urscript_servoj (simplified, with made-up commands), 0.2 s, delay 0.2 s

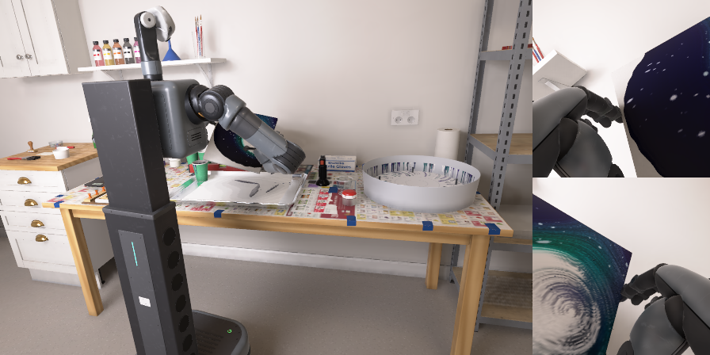R joints 10 51 -42 100 -70 -34 141, 616 -170 231, 77 31 -55, 62 -21 75, 96, tips 17 -11 121, 28 97 126, 6 107 125, -18 107 121. L joints 26 59 -60 120 -43 -67 99, 585 150 298, 78 8 -62, -62 -1 -79, 96, tips 15 11 121, 28 -98 125, 6 -107 125, -18 -107 121. Torso joints 721. Base. Camera -865 -798 603, 87 39 -31, 39 -92 -6
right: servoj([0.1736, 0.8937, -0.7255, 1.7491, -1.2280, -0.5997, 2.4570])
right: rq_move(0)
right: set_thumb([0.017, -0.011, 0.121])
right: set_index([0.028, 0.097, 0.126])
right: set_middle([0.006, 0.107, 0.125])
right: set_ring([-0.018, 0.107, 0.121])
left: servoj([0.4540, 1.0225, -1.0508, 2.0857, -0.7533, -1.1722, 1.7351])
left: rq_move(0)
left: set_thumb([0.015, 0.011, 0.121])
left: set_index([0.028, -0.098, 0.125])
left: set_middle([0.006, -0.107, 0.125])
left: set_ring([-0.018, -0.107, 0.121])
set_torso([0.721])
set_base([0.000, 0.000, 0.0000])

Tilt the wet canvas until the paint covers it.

right: servoj([0.1791, 0.8755, -0.7344, 1.7646, -1.2156, -0.6017, 2.4400])
right: rq_move(37)
right: set_thumb([0.033, -0.009, 0.122])
right: set_index([0.028, 0.091, 0.126])
left: servoj([0.4574, 0.9930, -1.0566, 2.0831, -0.7620, -1.1806, 1.7460])
left: rq_move(3)
left: set_thumb([0.033, 0.008, 0.122])
set_base([0.000, 0.000, -0.0002])
